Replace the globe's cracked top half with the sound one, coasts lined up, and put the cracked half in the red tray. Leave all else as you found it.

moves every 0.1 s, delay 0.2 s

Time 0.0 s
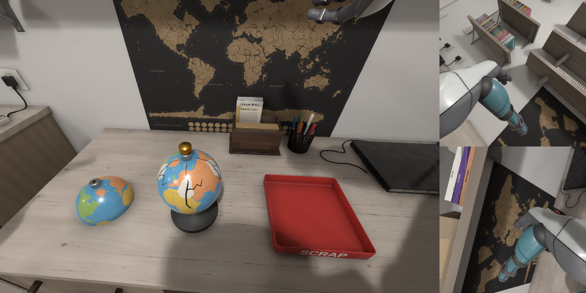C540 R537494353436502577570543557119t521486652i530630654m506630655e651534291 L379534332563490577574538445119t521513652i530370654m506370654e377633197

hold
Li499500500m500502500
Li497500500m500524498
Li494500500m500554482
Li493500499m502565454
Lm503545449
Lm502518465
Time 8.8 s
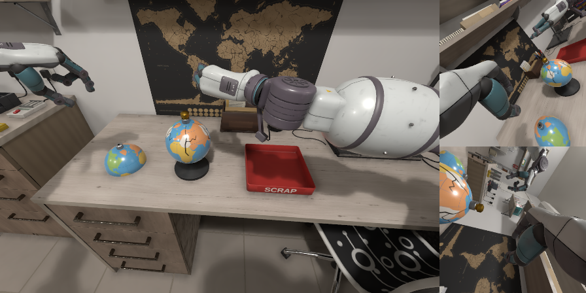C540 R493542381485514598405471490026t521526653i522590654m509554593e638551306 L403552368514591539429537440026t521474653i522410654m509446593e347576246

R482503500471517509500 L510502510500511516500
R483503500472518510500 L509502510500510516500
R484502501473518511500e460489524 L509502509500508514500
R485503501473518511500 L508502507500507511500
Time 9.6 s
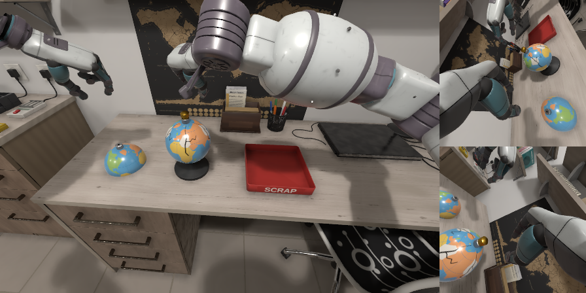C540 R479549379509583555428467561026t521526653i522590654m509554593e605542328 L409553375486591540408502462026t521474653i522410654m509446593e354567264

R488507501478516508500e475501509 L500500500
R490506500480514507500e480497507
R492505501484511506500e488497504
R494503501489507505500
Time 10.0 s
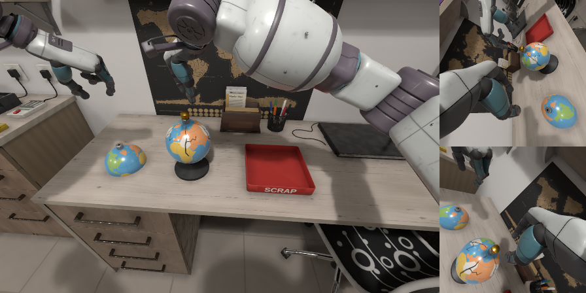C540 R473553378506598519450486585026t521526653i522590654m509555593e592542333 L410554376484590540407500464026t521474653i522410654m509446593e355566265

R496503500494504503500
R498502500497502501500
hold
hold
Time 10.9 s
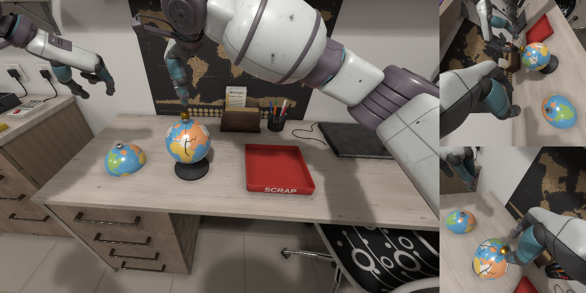C540 R470555378500600500461500592026t521526653i522590654m509554593e587542334 L410554376484590540407500464026t521474653i522410654m509446593e355566265

R501523502t501512498i501490499m500500499
R500523501t500501500i500500501m500500501
R500519500t500501500i500499500m500500501
R500514499t500496501i500502501e503505499
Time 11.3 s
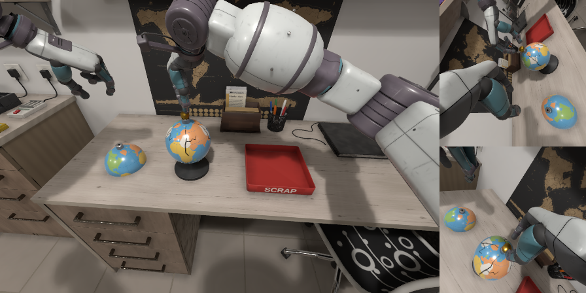C540 R471563378500600500462500592015t522534653i523584654m509554592e589546334 L410554376484590540407500464026t521474653i522410654m509446593e355566265

R500510499
R500504500t500498500
hold
Ri500500499
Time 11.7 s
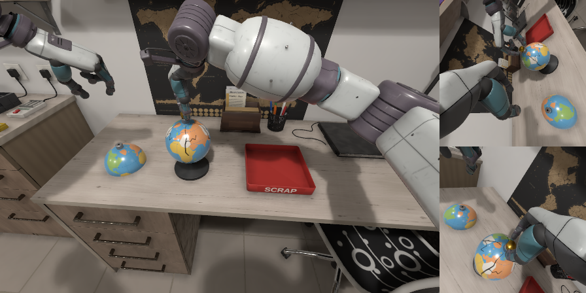C540 R470568378500600500461500592020t522531653i523587655m509554593e590548334 L410553376484590540407500464026t521474653i522410654m509446593e355566265

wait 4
Rt500503500i500498500
Rt500505500i500497500
Ri500497500
Rt500501500i500497500
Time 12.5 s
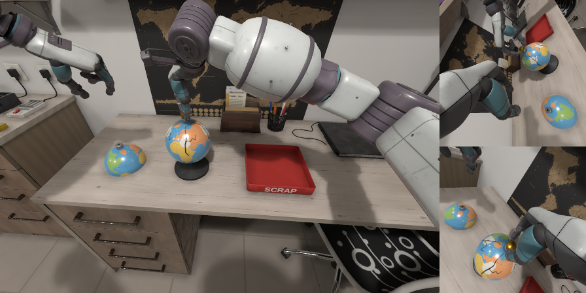C540 R471568378500600500462500592018t522531653i523585654m509554593e590548333 L410553376484590540407500464026t521474653i522410654m509446593e355566265

Rt500499500i500497500
Ri500496501
Ri500496500
Ri501495500
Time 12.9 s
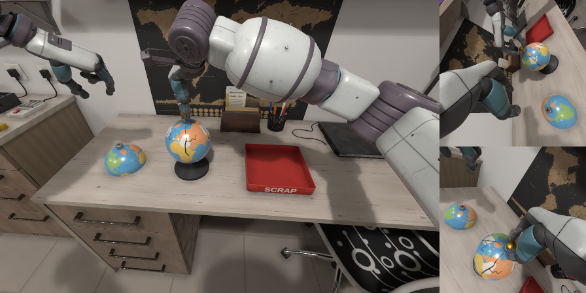C540 R471568378500600500462500592016t522532653i523582655m509554593e590548333 L410553376484590540407500464026t521474653i522410654m509446593e355566265

Ri501494500
Rt500503500i500498500
Rt500507499i500495498m500500498
Rt501511497i502490496m500499496
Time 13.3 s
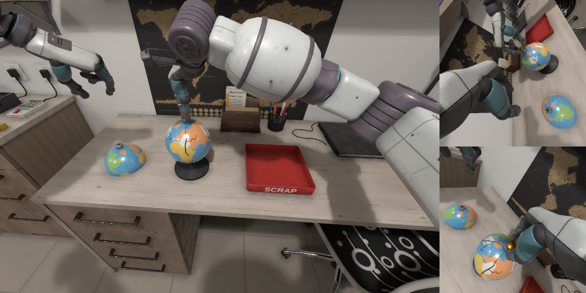C540 R471568378500600500462500592014t521532653i524578656m509554593e590548333 L410553376484590540407500464026t521474653i522410654m509446593e355566265

Rt501512497i502489496
Rt501512497i502488497m500500496
Rm500500496
Rm500500496
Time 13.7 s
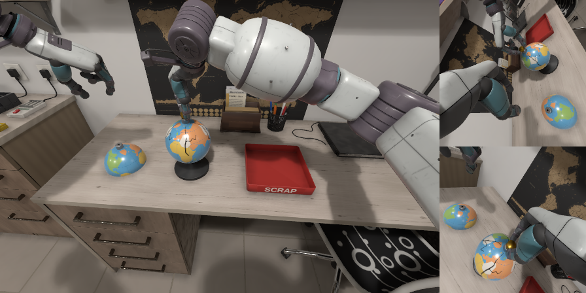C540 R471568378500600500462500592011t522534653i524577654m509554590e590549333 L410553376484590540407500464026t521474653i522410654m509446593e355566265

R500500500m500500496
hold
Rm500500496
hold
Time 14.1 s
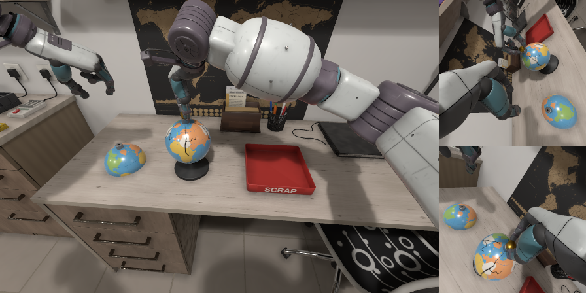C540 R471568378500600500462500592011t521534653i524577655m509554584e590549333 L410553376484590540407500464026t521474653i522410654m509446593e355566265

Rm500500497
Rm500501498
hold
hold
hold
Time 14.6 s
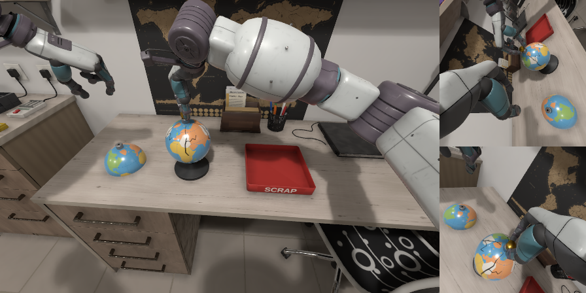C540 R471568378500600500462500592012t521534653i524577655m509555580e590549333 L410553376484590540407500464026t521474653i522410654m509446593e355566265

hold
Rt501506498i501494498m500500502
Rt500496500i500504500m500500503
Rt500495500i500505500m500500503
Rm500500503
Rm500500503
hold
Rt500501500i500498500m500500502
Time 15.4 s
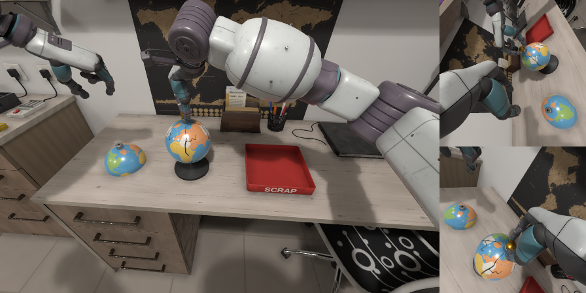C540 R471568378500600500462500592018t521530653i524581655m509555583e590549333 L410553376484590540407500464026t521474653i522410654m509446593e355566265

Rt501506499i501494499
Rt501513498i501487498m500500502
Rt501516498i501485497
Rt498514497i502485496
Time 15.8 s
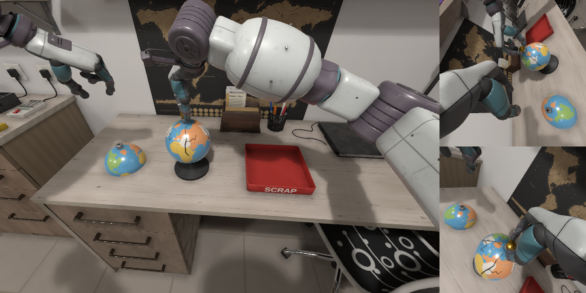C540 R471568378500600500462500592014t522533652i524578654m509555586e590549333 L410553376484590540407500464026t521474653i522410654m509446593e355566265

Rt497514497i503486496
Rt497515497i504485496
Rt497516497i505485496m500500501
Rt497517497i505484495
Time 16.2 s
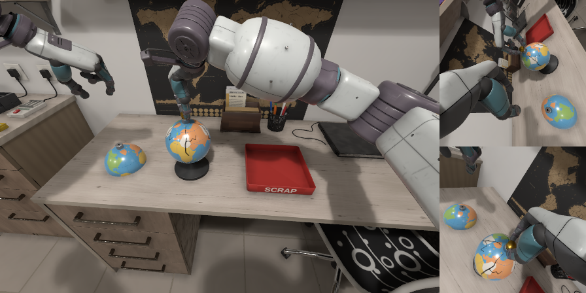C540 R470568378500600500462500592011t519535653i525577655m509555587e590549334 L410553376484590540407500464026t521474653i522410654m509446593e355566265

Rt497518497i504483495
Rt498518497i502483495
Rt501518498i501483496
Rt503517498i499484496
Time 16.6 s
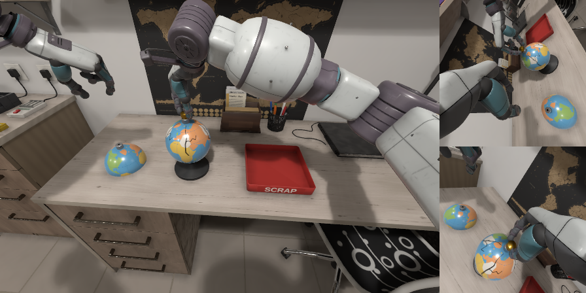C540 R470568378500600500462500592006t511538653i534574655m509555588e590548334 L410553376484590540407500464026t521474653i522410654m509446593e355566265

Rt497503500i503498500
Rt495499500i504502500
Rt496498500
Rt501495500i499505500
